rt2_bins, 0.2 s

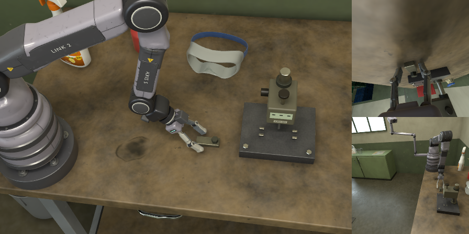R 407 82 20, 62 0 -79, 1 100 1, 41. Camera 549 -554 1068, -17 54 -82, 98 16 -9

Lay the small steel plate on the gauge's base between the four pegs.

0 129 128 127 128 128 128 243
